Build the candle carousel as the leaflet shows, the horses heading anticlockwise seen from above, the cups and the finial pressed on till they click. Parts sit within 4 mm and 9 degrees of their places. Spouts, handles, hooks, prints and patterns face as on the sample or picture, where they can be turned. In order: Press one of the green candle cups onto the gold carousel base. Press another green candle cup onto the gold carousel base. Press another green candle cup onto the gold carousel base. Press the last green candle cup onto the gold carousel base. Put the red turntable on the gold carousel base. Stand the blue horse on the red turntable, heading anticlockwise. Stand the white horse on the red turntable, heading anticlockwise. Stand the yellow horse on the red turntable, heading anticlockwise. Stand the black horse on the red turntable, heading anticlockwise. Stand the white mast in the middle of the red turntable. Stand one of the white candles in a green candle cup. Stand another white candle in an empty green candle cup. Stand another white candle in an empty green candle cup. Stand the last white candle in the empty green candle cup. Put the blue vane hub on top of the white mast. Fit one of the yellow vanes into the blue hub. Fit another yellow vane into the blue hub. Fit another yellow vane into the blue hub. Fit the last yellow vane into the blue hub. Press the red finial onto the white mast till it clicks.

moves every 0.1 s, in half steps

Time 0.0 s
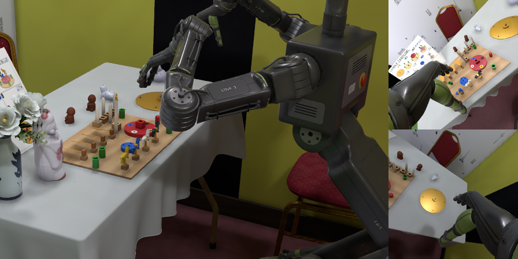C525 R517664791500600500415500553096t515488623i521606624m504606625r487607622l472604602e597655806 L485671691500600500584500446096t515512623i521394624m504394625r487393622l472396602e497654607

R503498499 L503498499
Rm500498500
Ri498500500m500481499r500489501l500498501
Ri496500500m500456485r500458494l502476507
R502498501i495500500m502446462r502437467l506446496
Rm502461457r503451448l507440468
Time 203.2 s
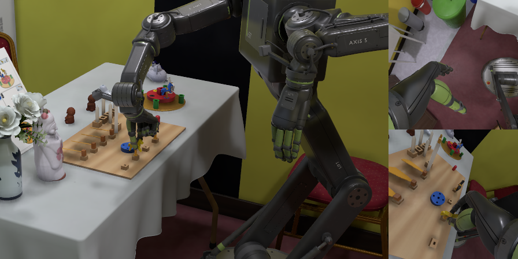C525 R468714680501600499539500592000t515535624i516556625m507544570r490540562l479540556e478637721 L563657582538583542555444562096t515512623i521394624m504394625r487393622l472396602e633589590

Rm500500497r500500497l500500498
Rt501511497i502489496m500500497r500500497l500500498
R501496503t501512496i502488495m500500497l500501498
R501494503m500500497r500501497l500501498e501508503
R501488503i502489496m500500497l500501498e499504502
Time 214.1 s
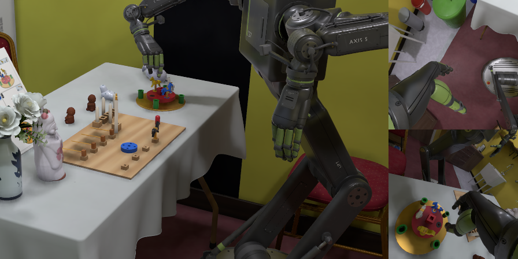C525 R473698797508599493556489418026t515519624i515575625m506543574r490540566l478539559e516617818 L563656582538583541555444562096t515512623i521394624m504394625r487393622l472396602e633589590

R502486389503474503500
R504494387502472505500
R504502387501472504500
R506508388501472503500
R509512387503472503500e444506466
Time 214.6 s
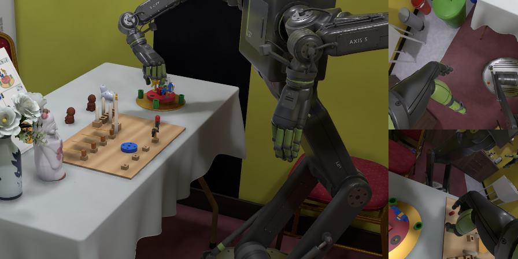C525 R475698764505600497577494437025t515519624i515575625m506543574r490540566l479539560e508618814 L563656582538583541555444562096t515512623i521394624m504394625r487393622l472396602e633589590

R508512389502472505500
R509508391501472504500
R510506389501474504500
R511502387501476504500
R509498391499478504500
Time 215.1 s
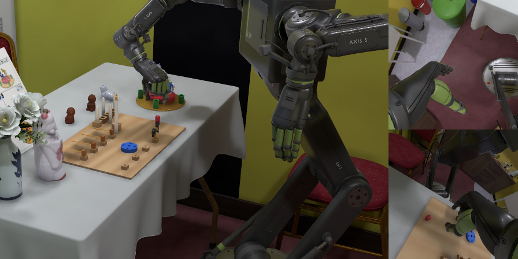C525 R478699734501600500591499458025t515519624i515575625m506543574r490540566l479539560e491621799 L563656582538583542555444562096t515512623i521394624m504394625r487393622l472396602e633589590

R508498395499486502500
R508502403499494502500
R506508420e463506441
R505512441e472506451
R501516465e484510467
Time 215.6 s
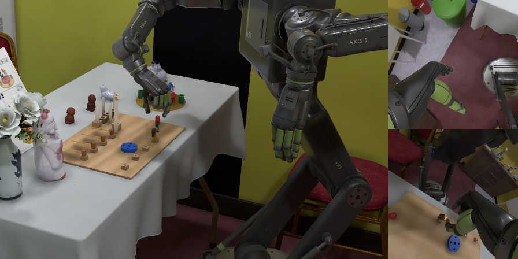C525 R480701712501600500593500462025t515519624i515575625m506543574r490540566l479539560e480624782 L563657582538583542555444562096t515512623i521394624m504394625r487393622l472396602e633589590

R501518484e493512483
R501510496e498508493
R501502503500498500500e501504498
hold
hold
hold
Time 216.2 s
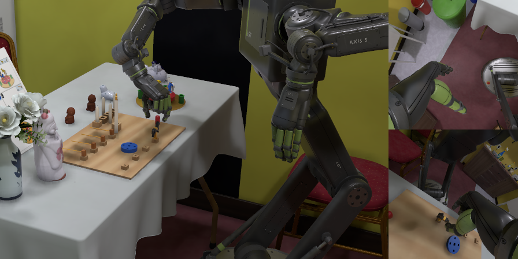C525 R480704711501600500593500463025t515519624i515575625m506543574r490540566l479539560e479626780 L563657582538583542555444562096t515512623i521394624m504394625r487393622l472396602e633589590

hold
hold
R501500504
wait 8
R502506501498500499500t500504500i500496500
R502516501
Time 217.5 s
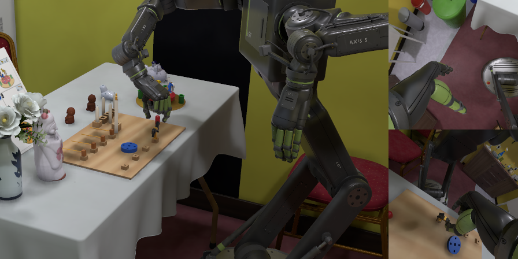C525 R480705711501600500593499463023t515521624i515573625m506543574r490540566l479539560e479626780 L563657582538583542555444562096t515512623i521394624m504394625r487393622l472396602e633589590

R499528502t500504500i500495500
R499534502t500503500i500496500
R502534501t500503500i500496500
R502528501t500503500i500495500
R499516502t500503500
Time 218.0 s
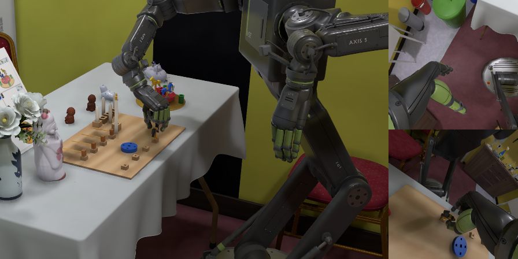C525 R480713711501600500593499463016t515525624i515568625m506543574r490540566l479539560e479631778 L563657582538583542555444562096t515512623i521394624m504394625r487393622l472396602e633589590

R499508502t500503500i500495500
Rt500503500i500495500
Rt500498500i500495500
Ri501495500
Ri501495500
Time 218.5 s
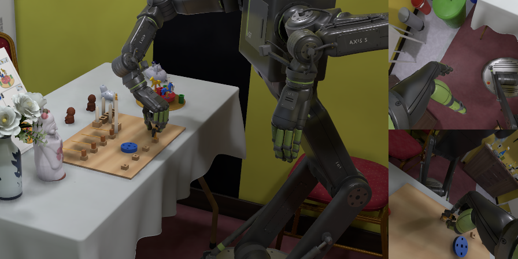C525 R480714711501600500593499463011t515526624i516560626m506543574r490540566l479539560e479631778 L563657582538583542555444562096t515512623i521394624m504394625r487393622l472396602e633589590

Ri501495500
Ri500495500
Ri500495500
Ri500495500
Rt500504500i500496499m500500499
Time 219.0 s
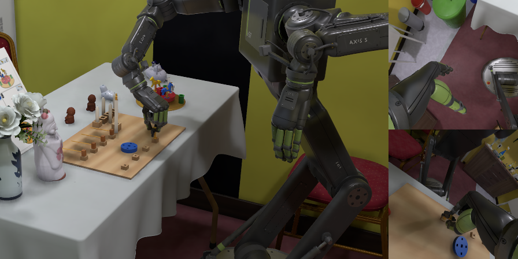C525 R480714711501600499593499463009t515525624i516554626m506543574r490540566l479539560e479631778 L563657582538583542555444562096t515512623i521394624m504394625r487393622l472396602e633589590

Rt500509499i501493497m500500497r500500498l500500498
Rt501513497i502489495r500500497
Rm500500497r500500497l501500497
Rt501511497i502488495m500500497r500500497
Rm500500497r500500497l501501497
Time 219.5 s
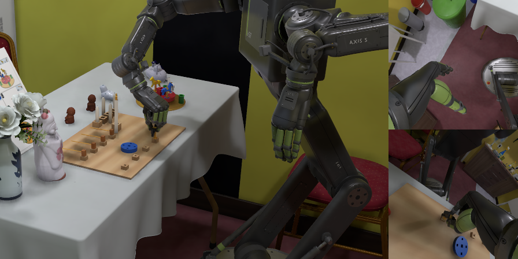C525 R480714711501600499593499463003t515530624i517552625m506544570r490540562l479539556e479631778 L563657582538583542555444562096t515512623i521394624m504394625r487393622l472396602e633589590

Rt501511497i503487495m500500497r500500497
R499496502t501512497m500500497r500500497l500500498
R499492502m500500497r500501497l500500498
R499486502i500486494m500500497l500500498
R499480502m500500497r500501498l500501498
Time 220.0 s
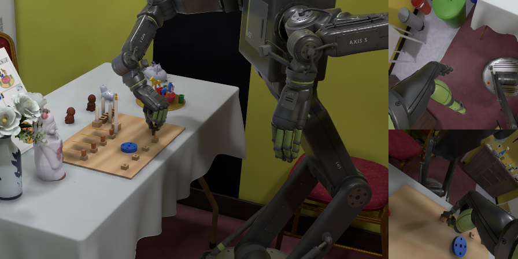C525 R480712711501600499593499463003t515530624i518552625m506544565r490541558l479540552e479631778 L563657582538583542555444562096t515512623i521394624m504394625r487393622l472396602e633589590

R501476503
R501472503t502511497m500501498r499501498l500501499
R502464501
R499456502499502502500
R498446506500504500500
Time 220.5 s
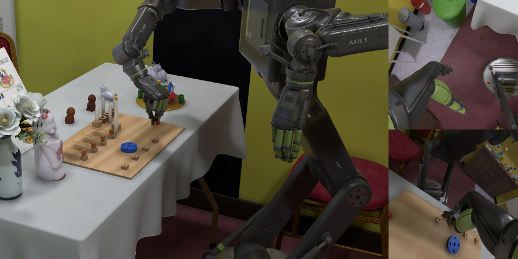C525 R480703711500600499592500462003t515530624i517552625m506545563r490542556l478541551e480626781 L563657582538583542555444562096t515512623i521394624m504394625r487393622l472396602e633589590

R495440513500508500500
R491438527500518500500
R487440538500526500500
R485454545499530502500
R486468548501534503500
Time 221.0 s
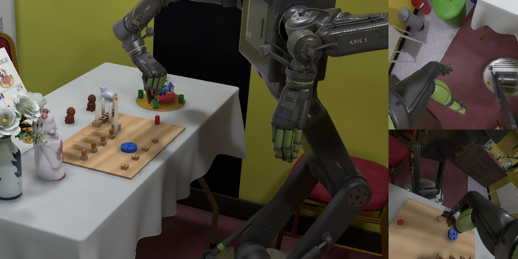C525 R477689718499600499584500446003t515530624i517552625m506545563r490542556l478541551e485619792 L563657582538583542555444562096t515512623i521394624m504394625r487393622l472396602e633589590

R488476549502536501500
R490482547502534501500
R490486547502534501500
R491490550502536501500
R493492551502536501500
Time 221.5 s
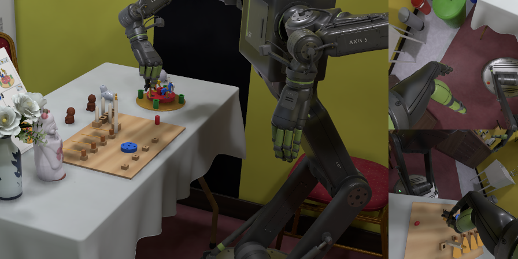C525 R474684733499600502559502419003t515530624i517552625m506545563r490542556l478541551e498616806 L563656582538583542555444562096t515512623i521394624m504394625r487393622l472396602e633589590

R496492549504536501500
R496494549504536501500
R495496551502534501500
R495498551502534501500
R498498550502536501500
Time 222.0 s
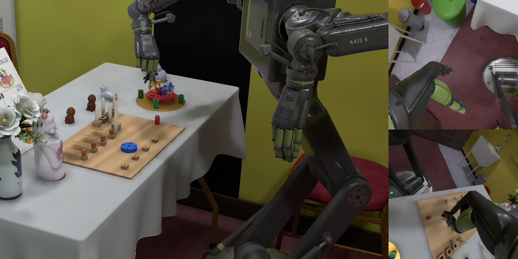C525 R472683746499600505529505405003t515530624i517552625m506545563r490542556l478541551e512614816 L563656582538583542555444562096t515512623i521394624m504394625r487393622l472396602e633589590

R498498550504536501500
R498500550504536501500
R498500550503536499500
R498500550503534499500
R498502550503534499500
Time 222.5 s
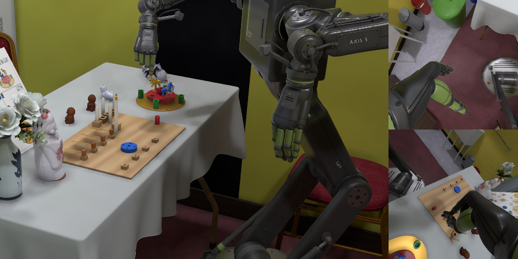C525 R472683760501600507497507400003t515530624i517552625m506545563r490542556l478541551e526613822 L563656582538583542555444562096t515512623i521394624m504394625r487393622l472396602e633589590

R498504550502536501500
R498504550504536501500
R498504548504536499500e542502508
R498506548503536499500e540506507 Le502504501
R496506549503536499500
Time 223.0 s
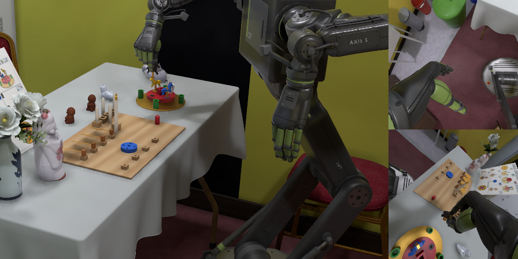C525 R471685773504600509463510407003t515530624i517552625m506545563r490542556l478541551e538613824 L563656582538583541555444562096t515512623i521394624m504394625r487393622l472396602e633589590

R496508549503534499500
R498512548503534499500
R498514548503536499500
R497516547503536499500
R497522547503536497500
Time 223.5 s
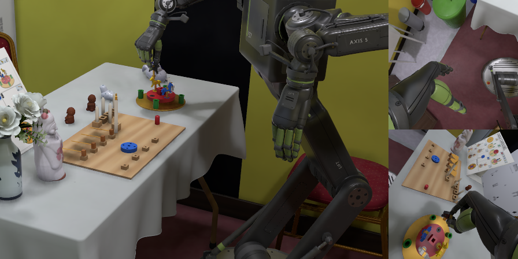C525 R471689787509599509435512425003t515530624i517552625m506545563r490542556l478541551e546611825 L563656582538583542555444562096t515512623i521394624m504394625r487393622l472396602e633589590

R495528545503534497500
R493540546503532499500
R492552542503530499500e491504501
R492558529501522498500t502512497i502487495r500501500l500501500e480506502
R493554515500514500500e475506500
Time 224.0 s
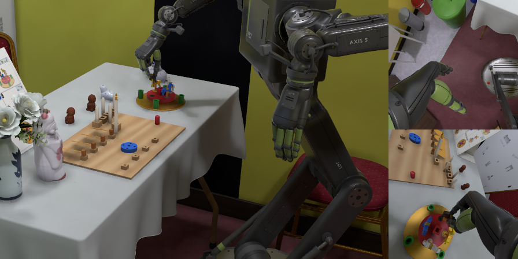C525 R469702797513599507418515444003t515530624i517552625m506545563r490542556l478542551e544611825 L563656582538583541555444562096t515512623i521394624m504394625r487393622l472396602e633589590

R496540507
R497524501
R500510500
hold
hold
hold
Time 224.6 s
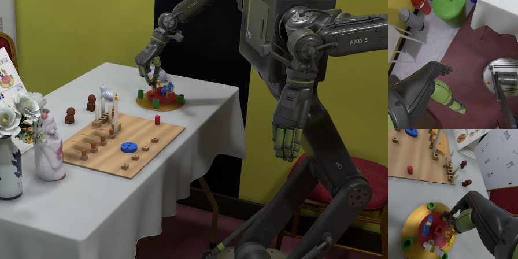C525 R469707797513599507417514445004t515530624i517552625m506545562r490543556l478542551e541612825 L563656582538583541555444562096t515512623i521394624m504394625r487393622l472396602e633589590

hold
R498500495
hold
R497498497
hold
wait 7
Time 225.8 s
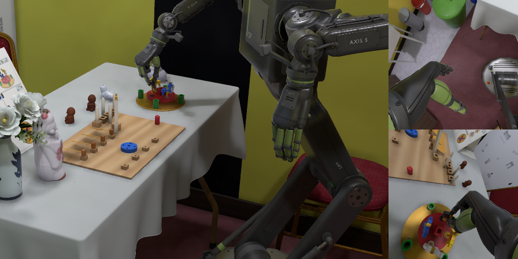C525 R469707797513599507417514445004t515530624i517552625m506545562r490543556l478542551e541612825 L563656582538583542555444562096t515512623i521394624m504394625r487393622l472396602e633589590

R499500497497500501500
R499500497495498502500
R498502499494498504500
R498502499494498504500
R500500500495498502500
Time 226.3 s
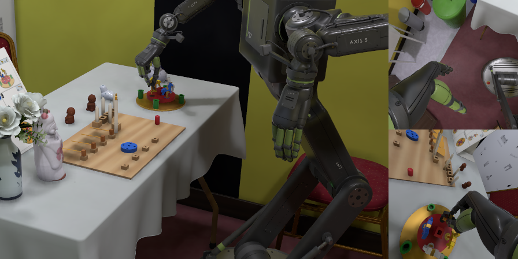C525 R469707796510599503418510444004t515530624i517552625m506545562r490543556l478542551e541612825 L563656582538583542555444562096t515512623i521394624m504394625r487393622l472396602e633589590

hold
hold
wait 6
R498500499
R498502499499502502500
R498506499
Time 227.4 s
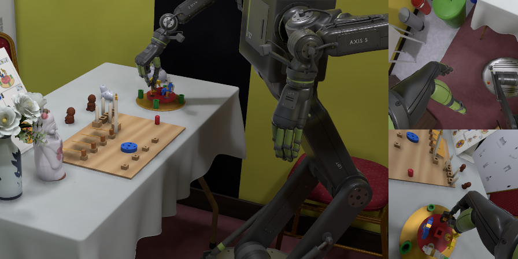C525 R469707796509600501418508444004t515530624i517552625m506545562r490543556l478542551e541612825 L563656582538583542555444562096t515512623i521394624m504394625r487393622l472396602e633589590

R500508500499500502500t503513496i502488495
R500508500
R498510499
R498508499
hold
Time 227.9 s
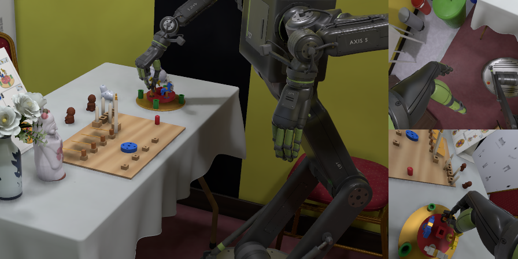C525 R469710796508600501418507444003t516530624i517552625m506545562r490543556l478542551e540613825 L563656582538583542555444562096t515512623i521394624m504394625r487393622l472396602e633589590

hold
hold
hold
R500502500
hold
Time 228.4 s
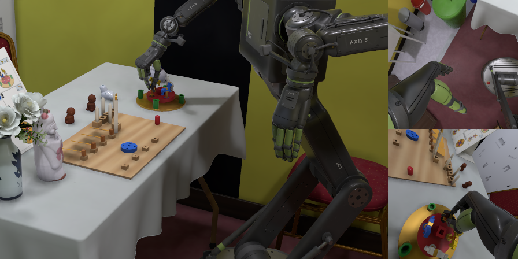C525 R469710797508600501418507444003t516530624i517552625m506545562r490543556l478542551e540613825 L563656582538583542555444562096t515512623i521394624m504394625r487393622l472396602e633589590

hold
hold
R500502500t502518494i504481491m500500501
R500504500501502498500t503528489i506472485
R498506499501504498500
R498506499502504501500t503529488i506471485
